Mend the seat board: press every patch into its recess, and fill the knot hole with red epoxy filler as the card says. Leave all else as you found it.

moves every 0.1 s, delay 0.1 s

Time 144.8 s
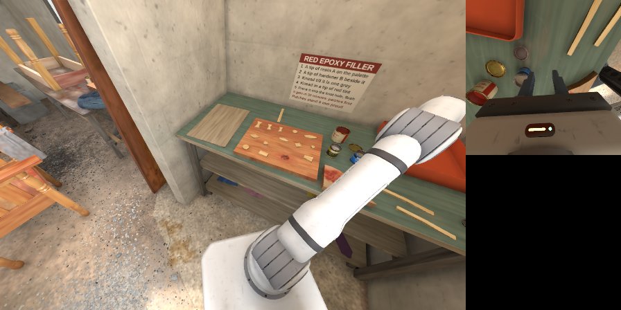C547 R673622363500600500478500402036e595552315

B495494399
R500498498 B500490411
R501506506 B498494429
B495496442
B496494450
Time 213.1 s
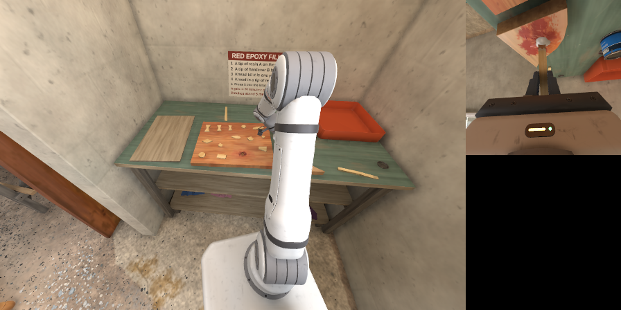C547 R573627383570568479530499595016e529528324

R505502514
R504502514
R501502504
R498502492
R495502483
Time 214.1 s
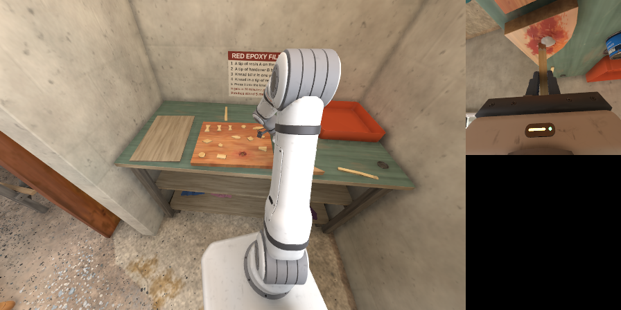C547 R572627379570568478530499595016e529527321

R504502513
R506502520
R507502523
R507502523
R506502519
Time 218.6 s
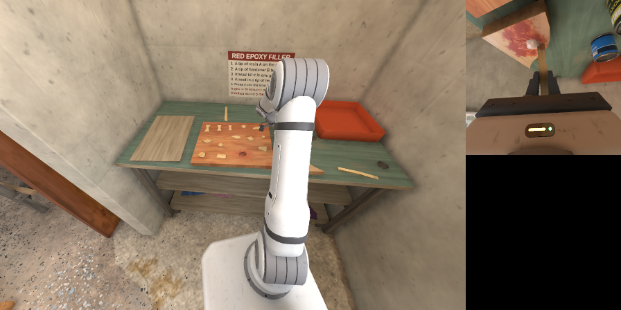C547 R576627391569569477531501595016e531532330

R495501483
R494501478500500501500
R493501476
R494501479
R495502485
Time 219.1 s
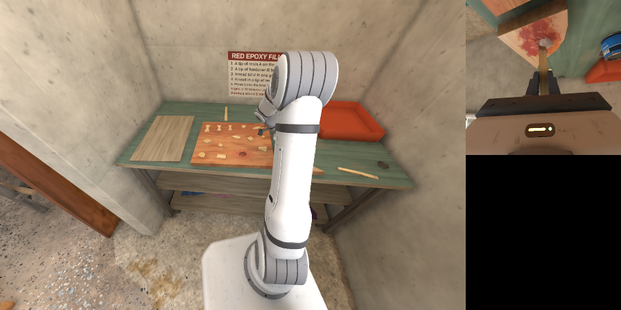C547 R573627382569569479530499595016e530528323

hold
R501502501
R503501509
R506501518
R508502523
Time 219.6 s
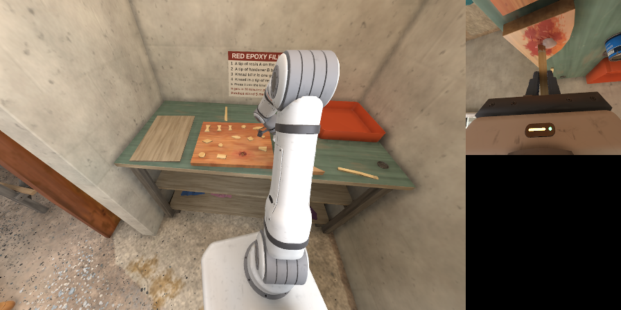C547 R573627382568569478531500595016e529528323

R508502524
R507501521
R505501516
hold
R500501499
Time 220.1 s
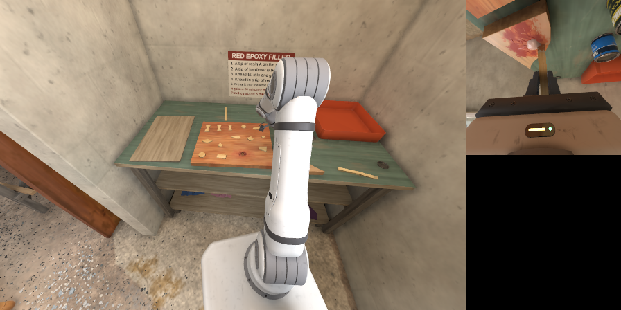C547 R576627391568569477531501595016e531532329

R498501491
R495501483
R493501478
R493501476
R494501479
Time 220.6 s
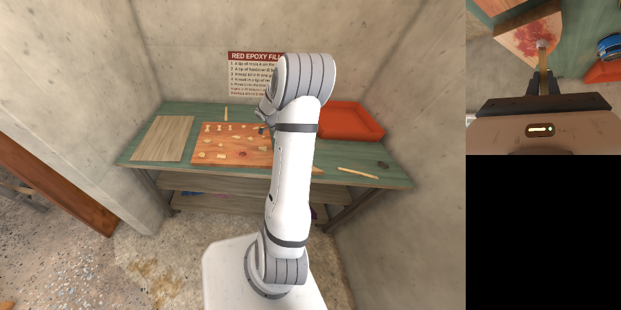C547 R574628384568570479530499595016e530529325

R496502485
hold
R501502501
R503501509
R505502517
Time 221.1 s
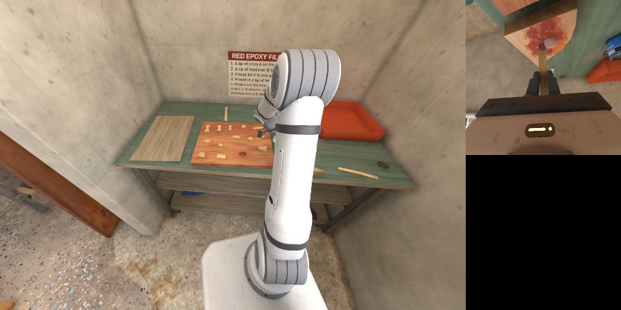C547 R572628380569569478531500595016e529527322

R507502523
R508502525
R508501522
R506501516
hold
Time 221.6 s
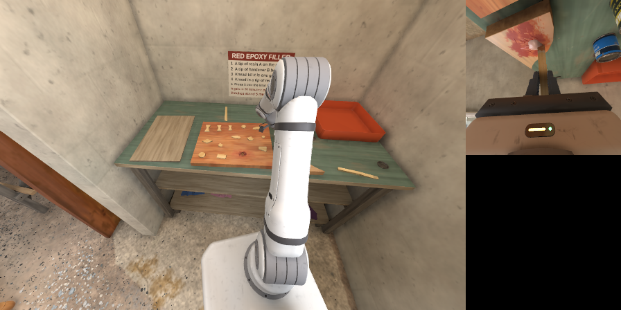C547 R576628390568569477531501595016e531531329

R499502499
R497501491
R495501483
R494501478
R493501477
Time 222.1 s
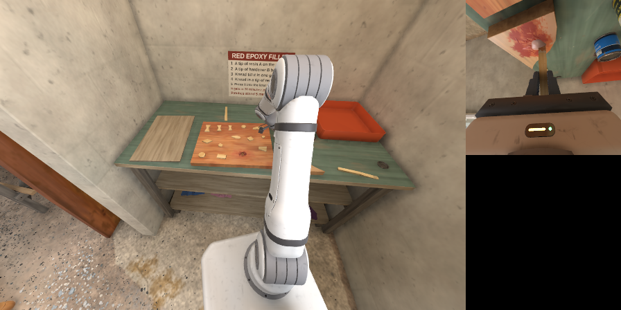C547 R574628386569569479530499595016e530530327

R494501480
R496501485
hold
R501502501
R503502510
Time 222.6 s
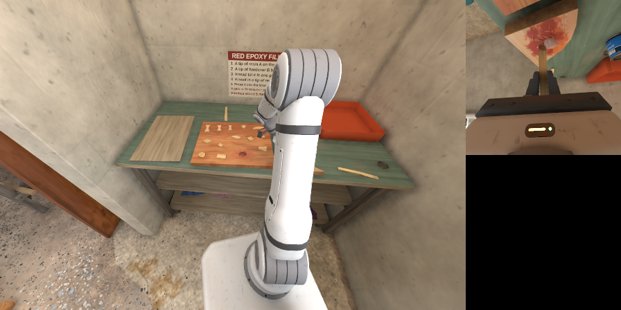C547 R572628379569569478530499595016e529527321

R505501518
R507502523
R508502524
R508501521
R506501517
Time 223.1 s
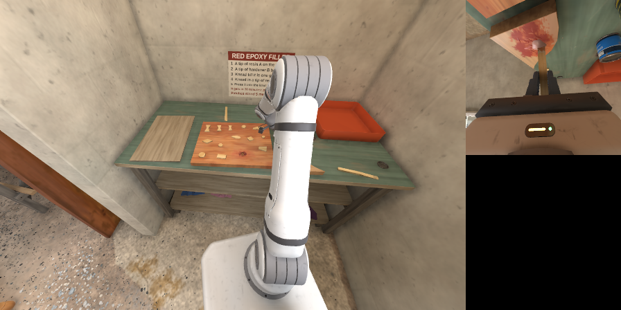C547 R575628388568569477531501595016e530531328

hold
R500502499
R497501490
R495501483
R495501483
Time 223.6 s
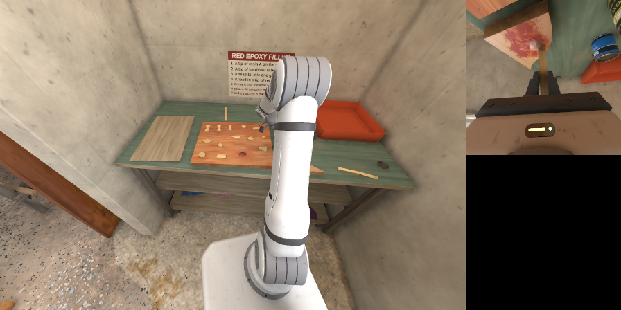C547 R575628389569569479530499595016e530531328

R497501490
hold
hold
R500501498
R497501490
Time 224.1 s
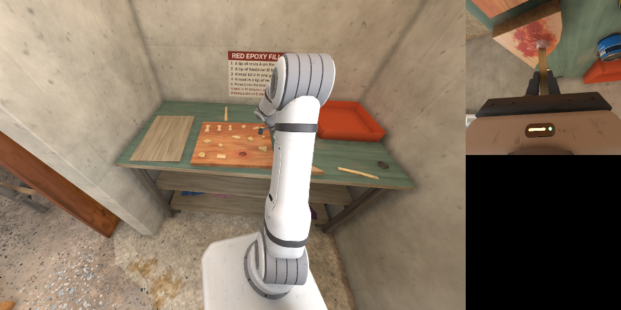C547 R574628385569569478530499595016e530529325

R495501482
R495502481
R497501488
R499502497499500501500
R502502505
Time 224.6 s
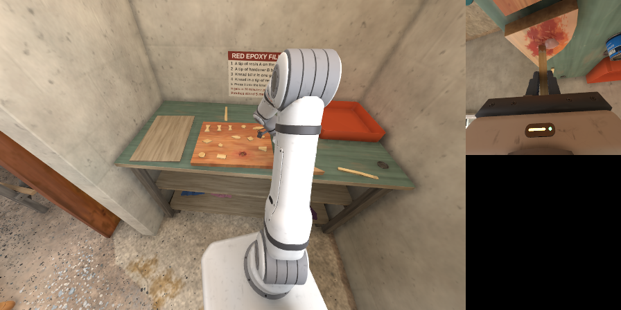C547 R572628379569569479530499595016e529527321

R504502514
R506502521501500501500
R508502524
R508502523
R507501519
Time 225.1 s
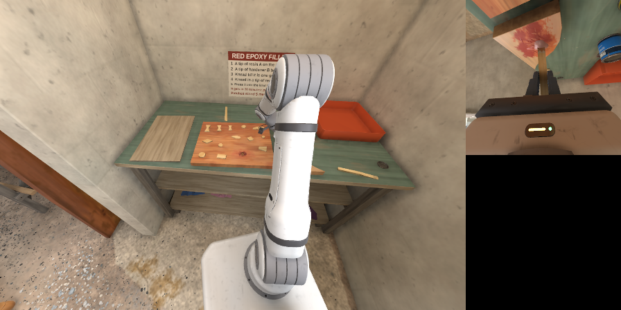C547 R575628387568570477531501595016e530530326

R504501513
R501502504
R498501495
R496501487
R494501479
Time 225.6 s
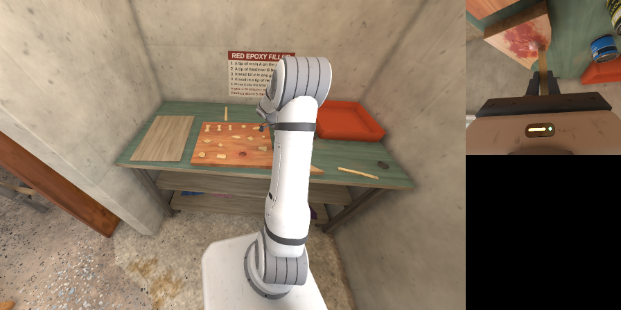C547 R575628389568570479530499595016e531531328

R493501476
R494501477
R495501482
R497501489
R500501498
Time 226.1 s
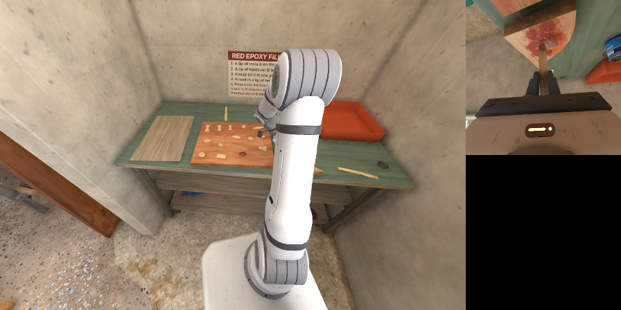C547 R572628379568570479530499595016e529527321

R502501506
R505501514
R507501521
R507502523
R507502523
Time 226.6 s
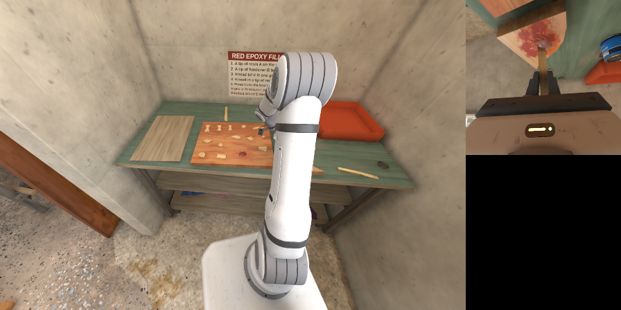C547 R574628385568570478531501595016e530529325

R506501519
R505501512
R501501503
R498501495
R496501487
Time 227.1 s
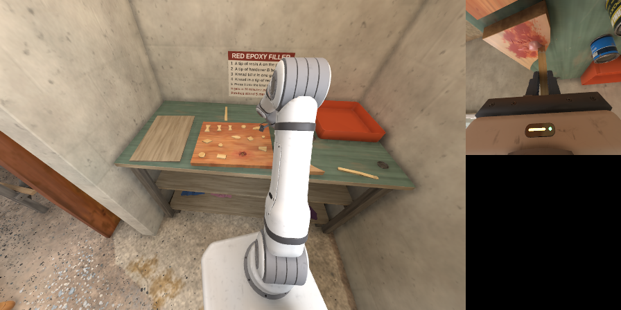C547 R576628390568570478531500595016e531532329

R494501479
R493501476
R493501477
R495502482
R497501489
